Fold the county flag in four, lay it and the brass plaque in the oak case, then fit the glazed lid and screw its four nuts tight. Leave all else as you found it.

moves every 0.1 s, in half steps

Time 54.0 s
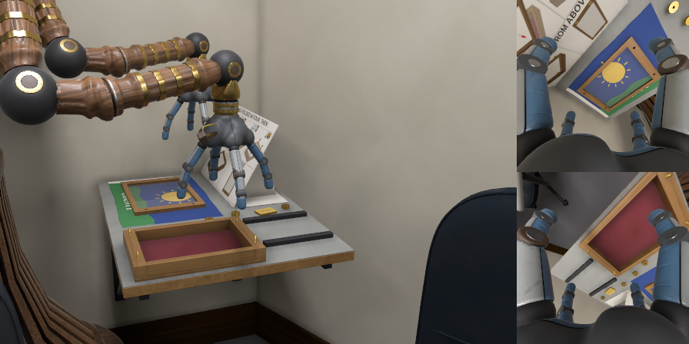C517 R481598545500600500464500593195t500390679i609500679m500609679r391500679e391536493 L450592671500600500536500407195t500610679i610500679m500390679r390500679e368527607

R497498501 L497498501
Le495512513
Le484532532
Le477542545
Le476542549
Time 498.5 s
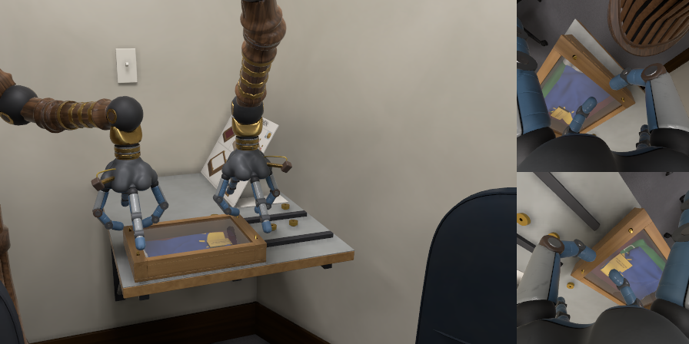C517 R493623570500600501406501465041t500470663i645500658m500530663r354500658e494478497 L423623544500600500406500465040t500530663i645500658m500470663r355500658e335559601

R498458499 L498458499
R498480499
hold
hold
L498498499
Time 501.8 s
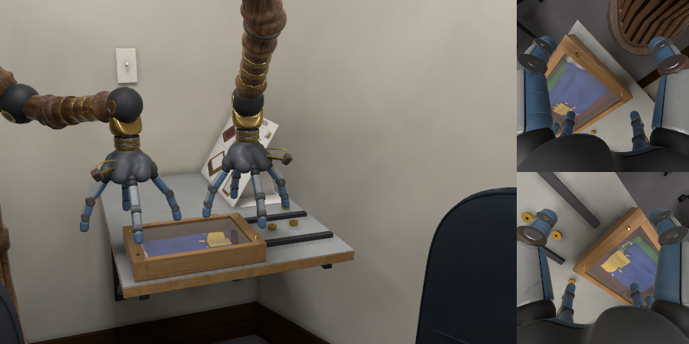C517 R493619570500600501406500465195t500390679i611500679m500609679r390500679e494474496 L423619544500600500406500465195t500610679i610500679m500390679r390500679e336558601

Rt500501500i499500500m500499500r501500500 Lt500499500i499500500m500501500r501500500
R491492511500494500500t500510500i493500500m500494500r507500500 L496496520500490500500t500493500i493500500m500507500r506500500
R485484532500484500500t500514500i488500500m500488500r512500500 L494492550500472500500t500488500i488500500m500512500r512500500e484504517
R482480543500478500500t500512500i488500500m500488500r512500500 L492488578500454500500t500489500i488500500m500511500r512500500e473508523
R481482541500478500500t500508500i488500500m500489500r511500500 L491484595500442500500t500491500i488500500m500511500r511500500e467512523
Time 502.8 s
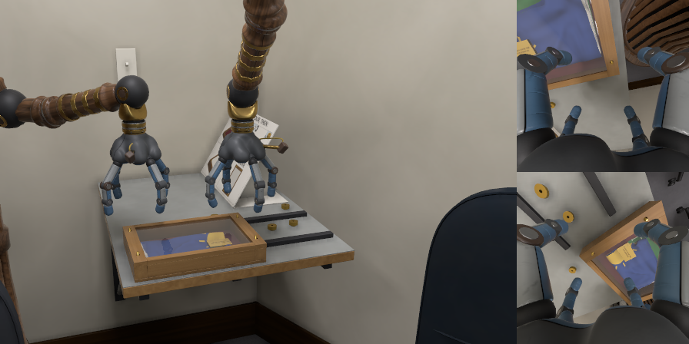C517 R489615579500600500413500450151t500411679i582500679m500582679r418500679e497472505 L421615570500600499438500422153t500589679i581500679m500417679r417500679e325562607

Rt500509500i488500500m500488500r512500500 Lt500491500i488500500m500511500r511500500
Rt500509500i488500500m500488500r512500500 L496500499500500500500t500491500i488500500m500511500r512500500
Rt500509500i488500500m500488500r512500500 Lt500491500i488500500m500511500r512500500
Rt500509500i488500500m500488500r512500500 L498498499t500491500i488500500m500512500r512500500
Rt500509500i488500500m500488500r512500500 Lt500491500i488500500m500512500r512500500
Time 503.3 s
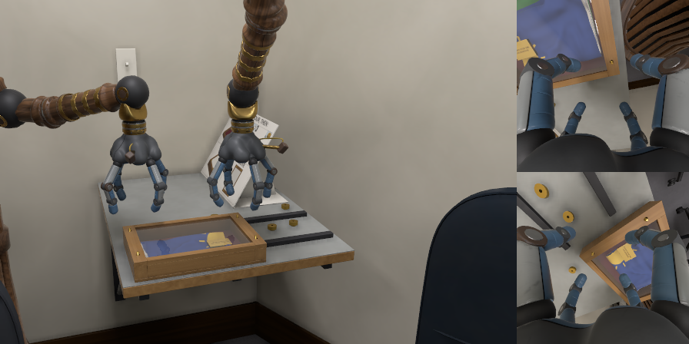C517 R489615579500600500413500450119t500425679i564500679m500564679r436500679e497472505 L421615570500600500438500422122t500575679i564500679m500433679r435500679e325562607

Rt500511500i488500500m500488500r512500500 Lt500490500i488500500m500512500r512500500
Rt500512500i488500500m500488500r512500500 Lt500488500i488500500m500513500r512500500
Rt500512500i488500500m500488500r512500500 Lt500488500i488500500m500513500r513500500 B501500495
Rt500512500i488500500m500488500r512500500 Lt500488500i488500500m500513500r513500500 B502499487
Rt500512500i488500500m500487500r513500500 Lt500487500i488500500m500513500r513500500 B503498476
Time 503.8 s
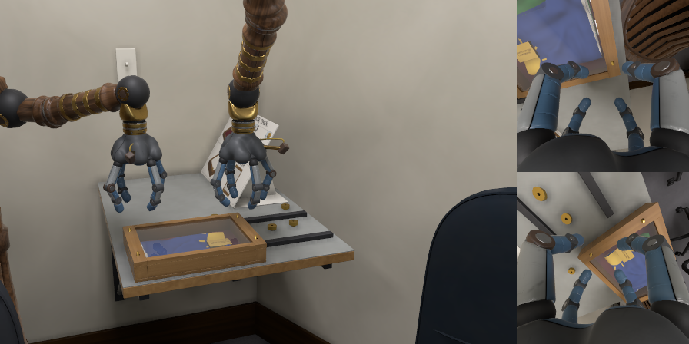C517 R490615578500600500413500451088t500441679i548500679m500548679r452500679e497472502 L422615570500600500437500422090t500560679i548500679m500450679r451500679e327562608

Rt500512500i488500500m500487500r513500500 Lt500487500i488500500m500513500r513500500 B504497466
Rt500512500i488500500m500487500r513500500 Lt500487500i488500500m500513500r513500500 B506496457
Rt500512500i489500500m500494500r506500500 Lt500487500i493500500m500512500r508500500 B507495449
Rt500512500i494500500m500494500r506500500 Lt500487499i494500499m500507499r506500499 B508494441
Rt500512500i496500500 Lt500487499i496500499m500505499r504500499 B509494434
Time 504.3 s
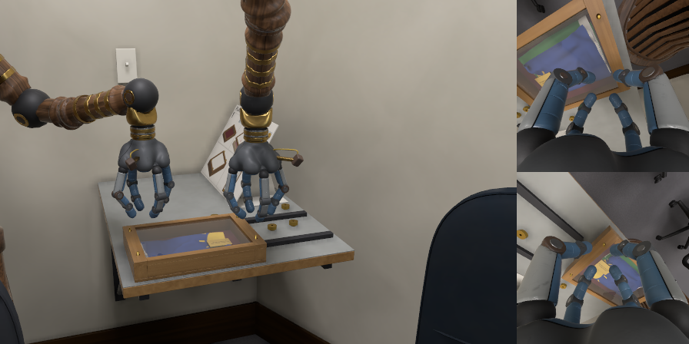C517 R499615550500600500405500467051t500462679i530500679m500532679r468500679e492472475 L431615554500600500424500435049t500537679i532500679m500469680r468500679e343562609

Rt500501499i496500498m500495498r505500498 Lt500496498i491500497m500509497r510500497 B510494429
Rt500507497i486500494m500486494r515500494 Lt500500501i499500500m500501500r502500500 B510493425
Rt500504500i499500500m500499500r501500500 Lt500500501m500501500 B510493422
Rt500506499i495500498m500494498r506500498 Lt500492497i492500496m500509495r508500496 B510493421
Rt500510496i488500494m500487494r512500494 Lt500498500i501500501m500498501r499500501 B510493421
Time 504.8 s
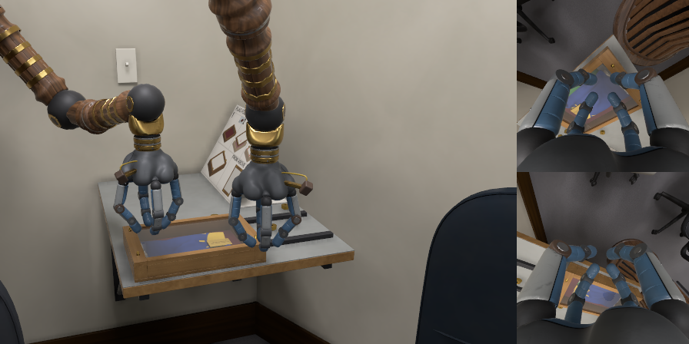C517 R502615503500600500400500496034t500471678i524500677m500524677r476500677e475472434 L438615527499600500409500459037t500530678i528500678m500474678r473500678e370562604

Rt500500501i505500502m500505502r495500502 Lt500498499i499500499m500501499r502500499 B510493422
Lt500495498i494500497m500506497r507500497 B510493425
Lt500501501i501500501m500498501r498500501 B510493429
Lt500497500i495500499m500504499r504500499 B509494434
Lt500503502i506500503m500492503r492500503 B508495441
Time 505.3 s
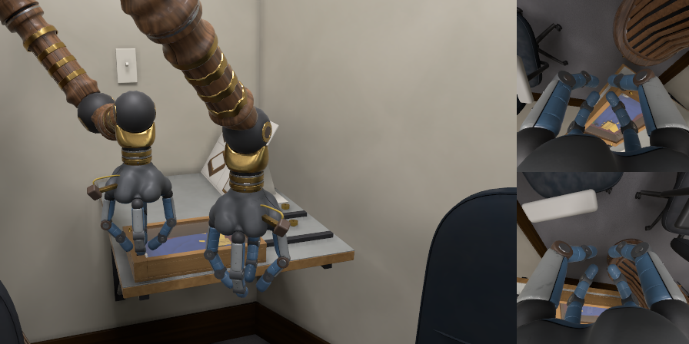C517 R493615459500600501403500523037t500471679i528500679m500528679r472500679e448472400 L438615500499600500401500486031t500527678i524500677m500477677r477500677e394562593

Li505500502m500494502 B507496449
Lt500502501 B505496458
B504497467
B503498477
B502499487
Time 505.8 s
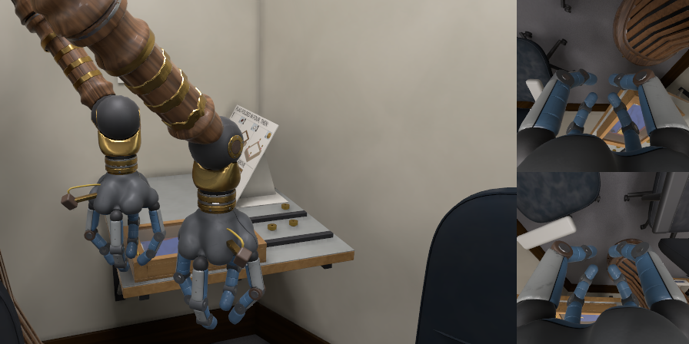C517 R484615438500600501407500537038t500471679i528500679m500529679r471500679e429472386 L434615486500600500400500500038t500529679i529500679m500471678r471500678e404562584

hold
hold
hold
hold
hold
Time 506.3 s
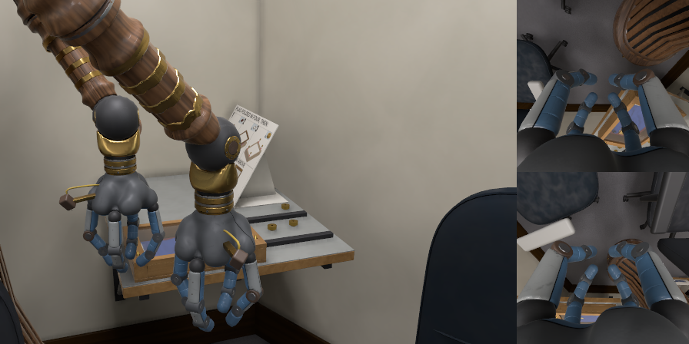C517 R483615437500600500408500538038t500471679i528500679m500529679r471500679e429472385 L434615485500600500400500502038t500529679i529500679m500471679r471500678e405562584

Le511492498
Le528480506
Le541470511
Le547466511
L497498501e548462509
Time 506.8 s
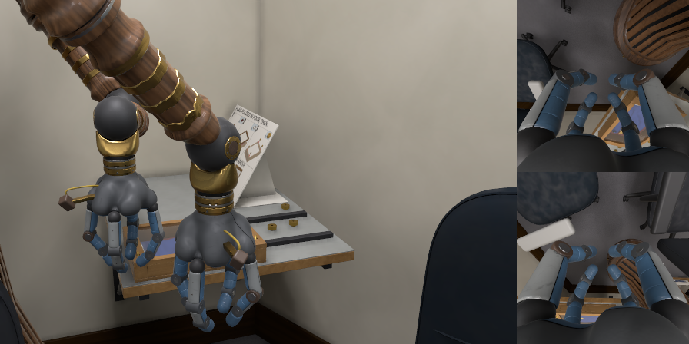C517 R483615437500600500408500538038t500471679i528500679m500529679r471500679e429472385 L434615485500600500400500502038t500529679i529500679m500471679r471500678e412557586

Le548460508
Le547456507
Le545454504
Le545452504
Le544452502
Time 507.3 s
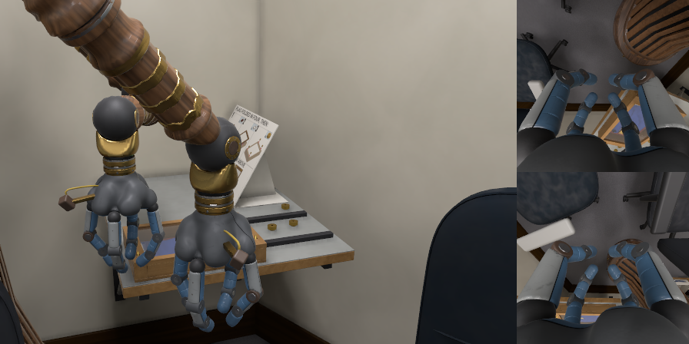C517 R483615437500600500408500538038t500471679i528500679m500529679r471500679e429472385 L434615485500600500400500501038t500529679i529500679m500471679r471500679e424546589

Le543448499
Le540446496
Le539444493
Le538442491
Le535442487
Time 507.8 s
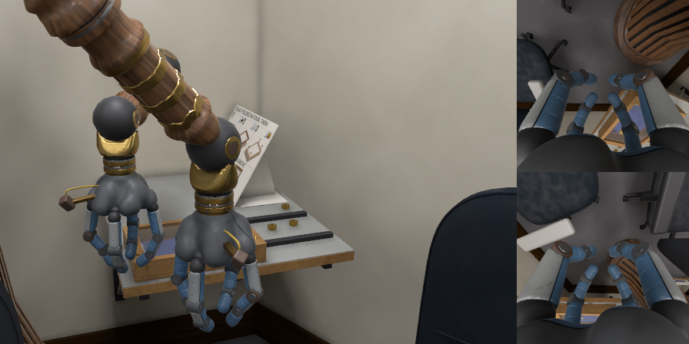C517 R483615437500600500408500538038t500471679i528500679m500529679r471500679e429472385 L434615485500600500400500501038t500529679i529500679m500471679r471500679e435531588

Le533440487
Le530440483
Le527440480
Le526438478
Le521442478
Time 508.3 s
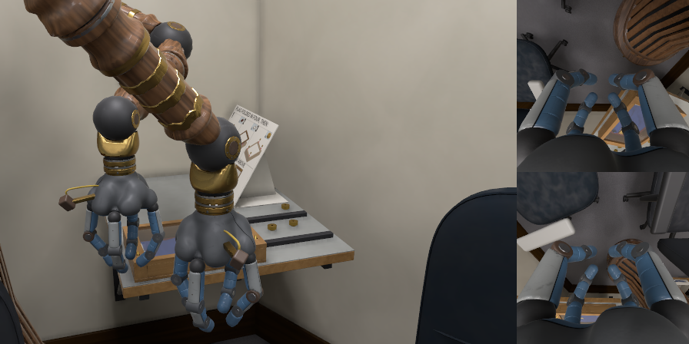C517 R483615437500600500408500538038t500471679i528500679m500529679r471500679e429472385 L434616485500600500400500501038t500529679i529500679m500471679r471500679e444514584

hold
hold
hold
R500498528500488500500 L503500525500494500500e504498519
R503498555500476500500 L510502553500484500500e506498545
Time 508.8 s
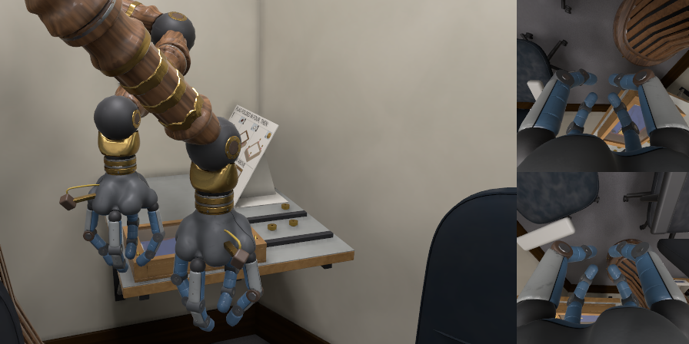C517 R483615438500600501406500535038t500471679i528500679m500529679r471500679e430472386 L435616487500600500400500500038t500529679i529500679m500471679r471500679e445510585

R505498577500466500500 L518502577500478500500e507502573
R507498590500458500500 L522504594500474500500e503504587
R506500596498454499500e549540529 L522506600500470500500e500504596
R506498596498454499500e546546530 L522504600500470500500e496502597
R505498594500456500500 L520506600502470501500e491502593
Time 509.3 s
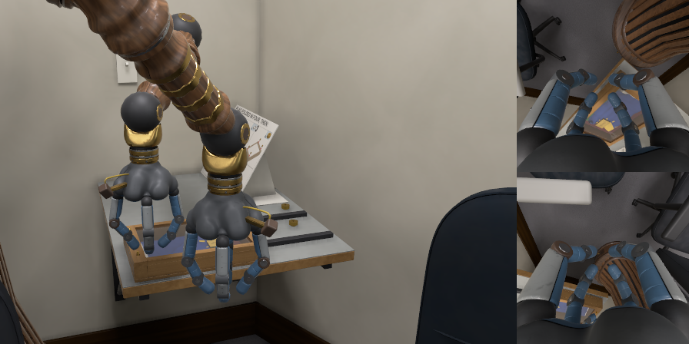C517 R485616462500600500400500497038t500471679i528500679m500529679r471500679e444478393 L441617511500600499403500475038t500529679i529500679m500471679r471500679e446511610

R507498595501456498500 L522504600502470501500e487500591
R508500593501458498500 L521506602502470501500e482500592
R505500588500460500500 L524506601500470500500e477500590
R504498570500466500500 L524506601500470500500e473498588
R502498550500476500500 L521504602502470501500e470496585
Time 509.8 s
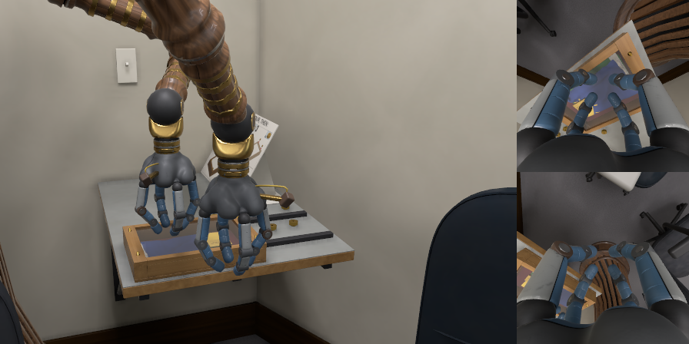C517 R488616484500600500408500462038t500471679i528500679m500529679r471500679e463481408 L447618536500600499413499451038t500529679i529500679m500471679r471500679e440510636

R499498525502488501500 L522504600502472501500e467496582
R497498507 L522504600503472499500e464494578
L522504600503470499500e460494577
L522506600500470500500e457494574
L524506601500470500500e456492571
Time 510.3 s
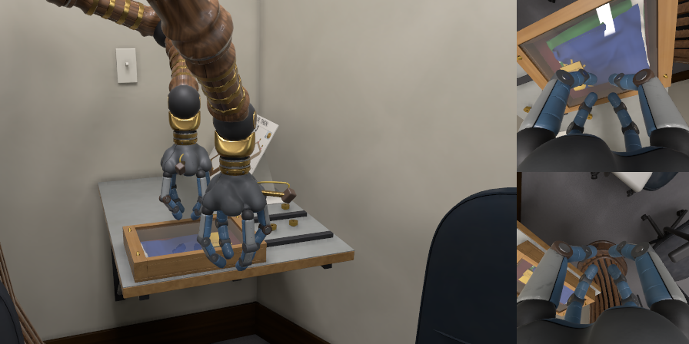C517 R488616489500600500411500454038t500471679i528500679m500529679r471500679e465481410 L455620566500600499432499426038t500529679i529500679m500471679r471500679e429509659

L525504604500470500500e454492566
L523504603500470500500e453494561
R497498501 L522506600502470501500e454496555
L522506600502470501500e456494550
L522504600501470498500e454492547
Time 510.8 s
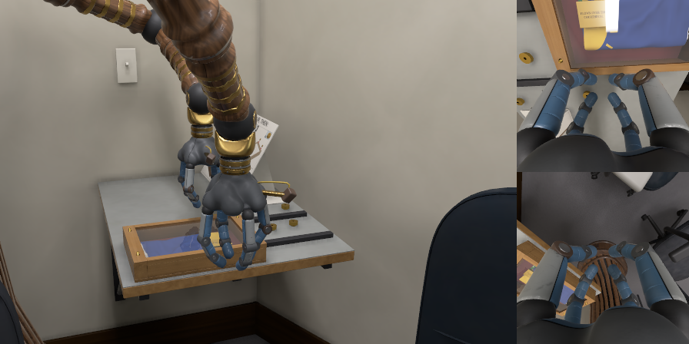C517 R488616489500600500411500454038t500471679i528500679m500529679r471500679e465481410 L462622594499600499456499410038t500529679i529500679m500471679r471500679e416507677

L522506600501470498500e453496544
L520508595500472500500e459498536
L514522570500480500500
L507534537503490499500
L501526513503496499500
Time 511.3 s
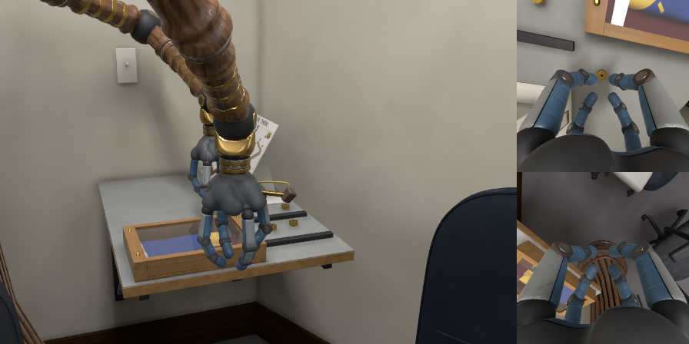C517 R488616489500600500411500455038t500471679i528500679m500529679r471500679e465481410 L467627615500600500476500403038t500529679i529500679m500471679r471500679e406508684

hold
hold
hold
L497520501
L497542501e506524485
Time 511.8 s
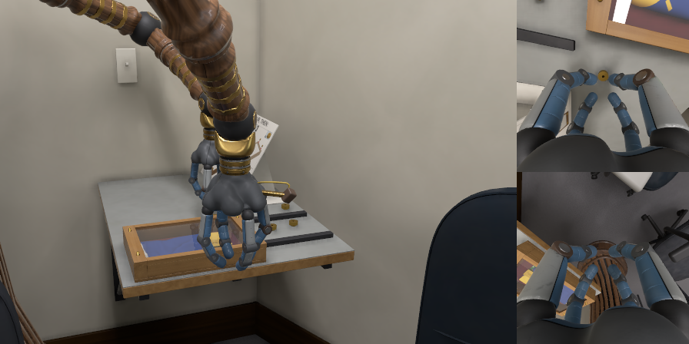C517 R488616489500600500411500455038t500471679i528500679m500529679r471500679e465481410 L468629615500600500477500403038t500529679i529500679m500471679r471500679e406510684

L498546499e506524483
L498536499
L497526501
L496520500
L497518501
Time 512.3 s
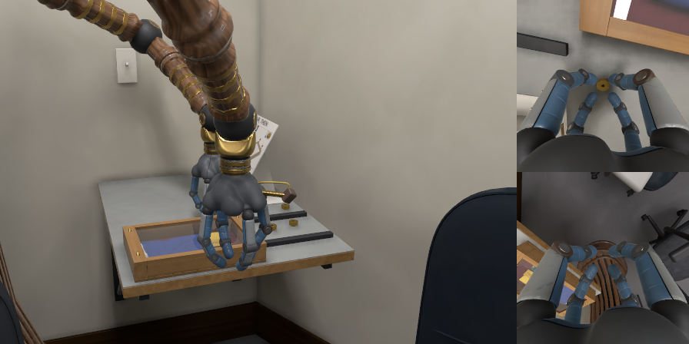C517 R488616489500600500411500455038t500471679i528500679m500529679r471500679e465481410 L468640615500600500477500403038t500529679i529500679m500471679r471500679e407515681

L497516501
hold
hold
hold
Lt500498500i498500500m500502500r502500500
Lt500495500i495500500m500504500r504500500
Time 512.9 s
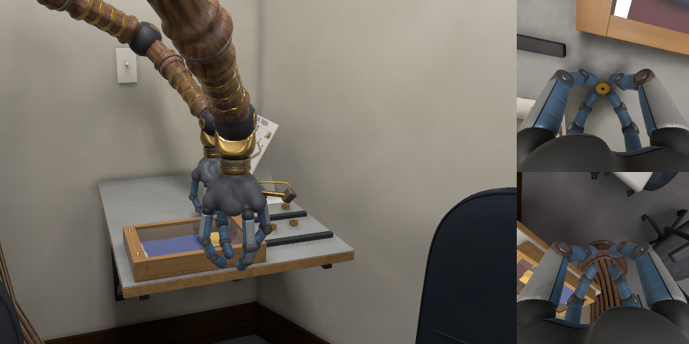C517 R488616489500600500411500455038t500471679i528500679m500529679r471500679e465481410 L467642615500600500477500403037t500528679i529500679m500471679r471500679e406517680

hold
Lt500495500i495500500m500505500r505500500
Lt500495500i495500500m500505500r505500500
Lt500495500i495500500m500505500
Lt500495500i495500500m500505500r505500500
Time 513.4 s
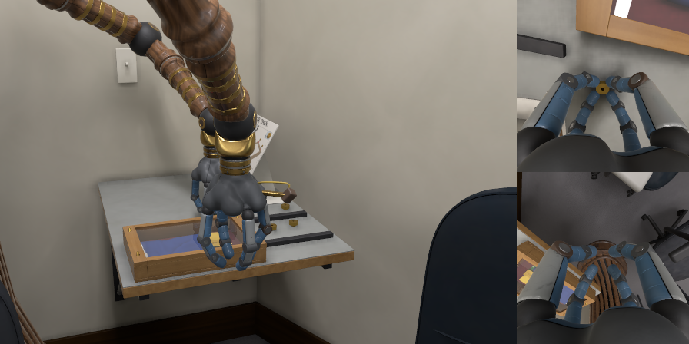C517 R488616489500600500411500455038t500471679i528500679m500529679r471500679e465481410 L468642615500600500477500403024t500521679i522500679m500477679r478500679e406517680

L497500501t500499499i498500499m500502499r501500499
Lt500491495i487500493m500513493r512500493
Lt500483490i476500485m500524485r523500486
Lt500478486i469500479m500531479r531500480
Lt500479487m500530480r529500481
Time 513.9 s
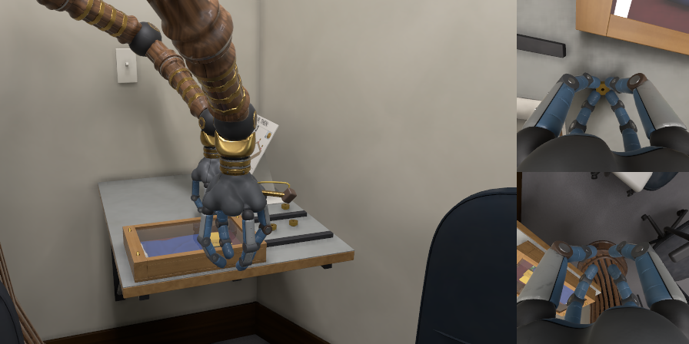C517 R488616489500600500411500455038t500471679i528500679m500529679r471500679e465481410 L467642615500600500477500403020t500519678i520500678m500479678r480500678e406517680

Li471501481
Lt500482489i475502484m502526484r526499484
Lt500486492i480502489m502521488r521498488
L498496499
L498480499m502521488
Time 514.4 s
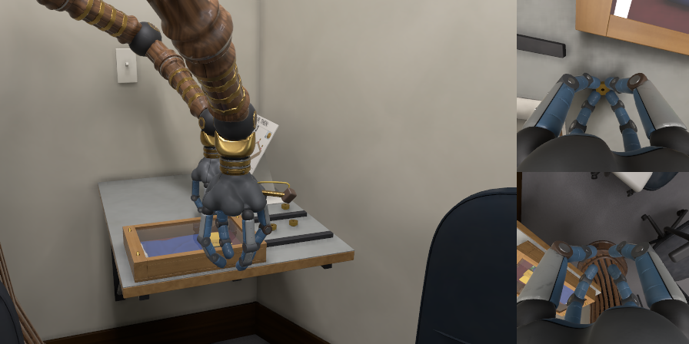C517 R488616489500600500411500455038t500471679i528500679m500529679r471500679e465481410 L467642615500600500477500403020t500519678i520499678m499479678r480500678e406517680

R498498506 L497460497498500499500e505478508
R505500526 L493446485e510470508
R513500550 L489438468e514472503
R521502574498502499500 L483428453t500485491i478502487m501523487r522499487e520470499
R526504589498504499500 L476424444499502502500t500483489i475502484m502525484r525499485e521474495
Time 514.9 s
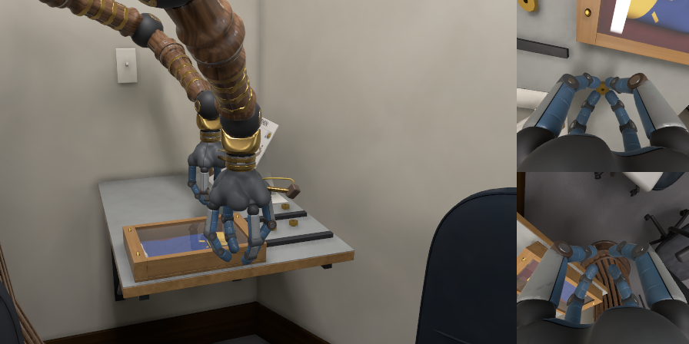C517 R491616496500600500411500455038t500471679i528500679m500529679r471500679e471484417 L466629610501600500477500403020t500519678i520500678m500479678r480500678e408509682

R530504597 L456446436499506502500t500481488i472502482m502528482r528499483e518486492
R527504598501502498500 L434474430500512500500t500480488i471502481m501530481r529499482e516500487
R526504600501502498500 L421492427500516500500e516512480
R526504600501504498500 L416498428499516502500m501529481e517518477
R528504600 L417502432499516502500e516522474
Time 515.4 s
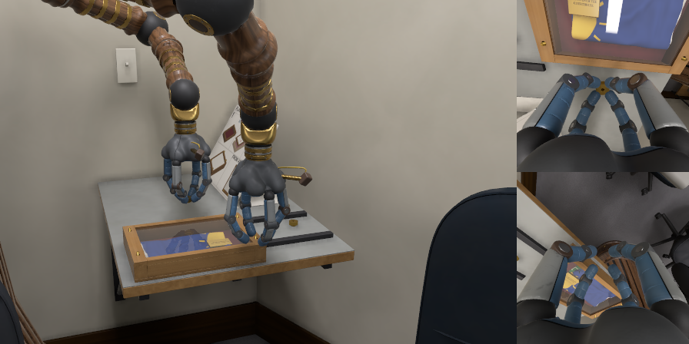C517 R500618525500600500409500458038t500471679i528500679m500529679r471500679e483493438 L449619589500600499466500406020t500519678i520500678m500480678r480500678e412509679

R529504599501502498500 L418502433500516500500e518524470
R529504599501502498500 L417502432500516500500e520528465
R528504600501504498500 L417500430499516502500e517536461
R529502599 L418500433499516502500e494564464
R529504599501502498500 L422500434499516502500e493566461
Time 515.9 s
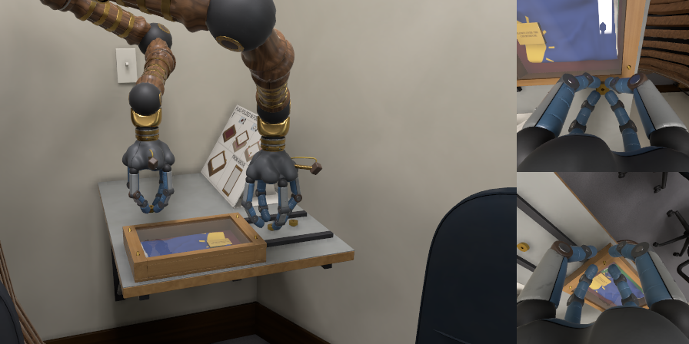C517 R509620552500600499408500460038t500471679i528500679m500529679r471500679e491499463 L427620571500600499452499412020t500519678i520500678m500480678r480500678e415520670

R529504599501502498500 L436500448500512500500e501546464
R529504599501504498500 L456500464500508500500e495536474
R529504599 L475500480e490526488
R529504599501502498500
R529504599501502498500
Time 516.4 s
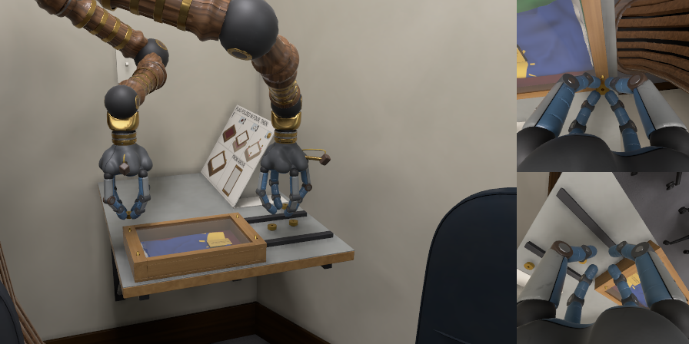C517 R518622580499600499407499463038t500471679i528500679m500529679r471500679e493504490 L417620562499600500447499415020t500519678i520500678m500480678r480500678e414529664

R529504599501504498500e484518610
R530504597e478514614
R528508590501502496500e472518609
R519522563e469526587
R509532533e472528558
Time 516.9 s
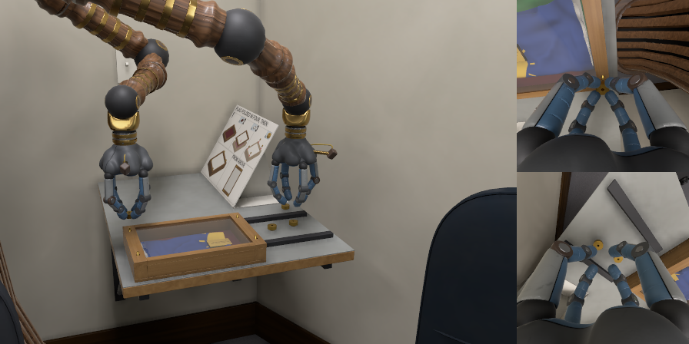C517 R525624603499600499406499465038t500471679i528500679m500529679r471500679e487509518 L417620562499600499447499415020t500519678i520500678m500480678r480500678e414529664

R503522510
R503506499 L499500497
R501498496
hold
hold
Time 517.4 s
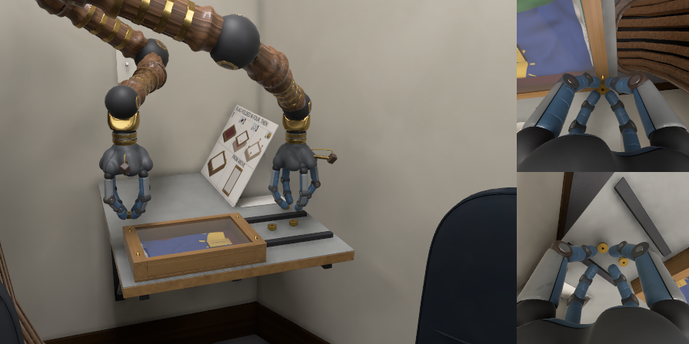C517 R526628605500600499406500465038t500471679i528500679m500529679r471500679e485511521 L417620562499600499447499415020t500519678i520500678m500480678r480500678e414529664

hold
R499498497 L499500497
hold
hold
hold
R497520497
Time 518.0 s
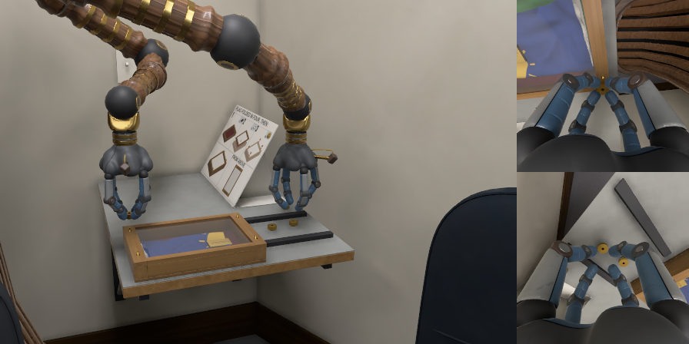C517 R527628605500600499406500465038t500471679i528500679m500529679r471500679e485511521 L417620562499600499447499415020t500519678i520500678m500480678r480500678e414529664

R497540497502502501500
R497544497
R499534497
R496526499
R498520499
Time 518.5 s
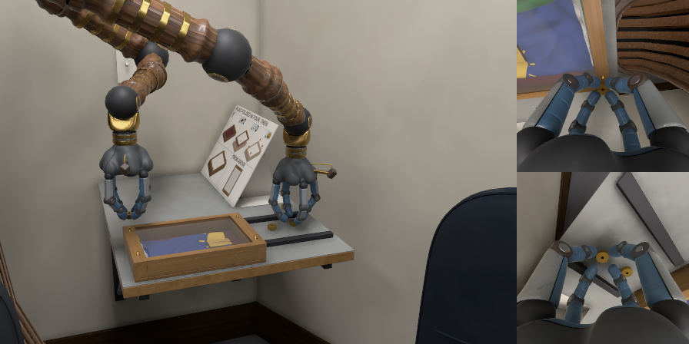C517 R527639605500600500406500466038t500471679i528500679m500529679r471500679e481518525 L417620562499600499447499415020t500519678i520500678m500480678r480500678e414529664

R499516497
R496514499
R496508499
hold
hold
hold
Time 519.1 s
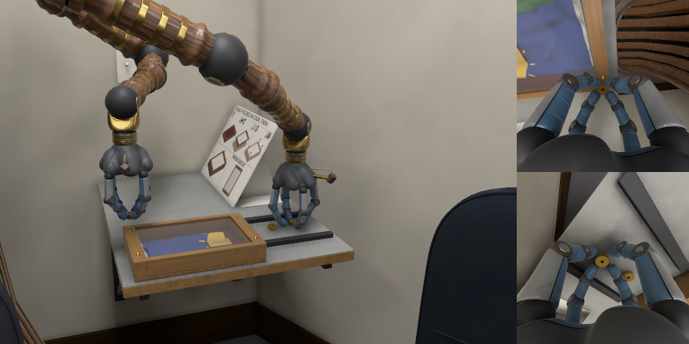C517 R526642605500600500406500466038t500471679i528500679m500529679r471500679e479521526 L417620562499600499447499415020t500519678i520500678m500480678r480500678e414529664

hold
Rt500503500i497500500m500497500r503500500
Rt500505500i495500500m500494500r506500500
Rt500505500i495500500
Rt500505500i494500500m500494500r506500500
Rt500505500i494500500m500494500r506500500
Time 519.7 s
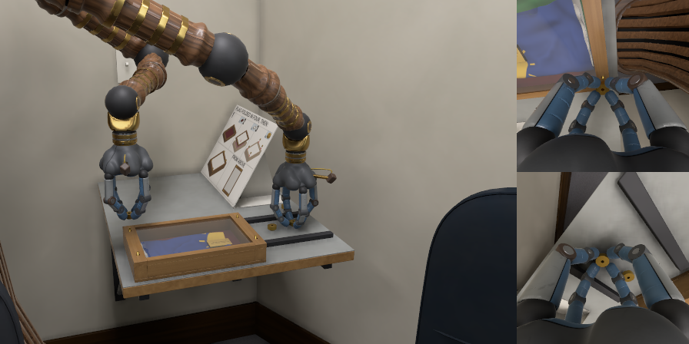C517 R526642605500600500406500466027t500476679i524500679m500523679r477500679e479521526 L417620562499600499447499415020t500519678i520500678m500480678r480500678e414529664

Rt500505500i494500500m500494500r506500500
Rt500501500i498500499m500498499r503500499
Rt500508495i487500492m500486492r514500492
Rt500517490i475500484m500475484r525500484
Rt500522486i468500479m500468479r532500478
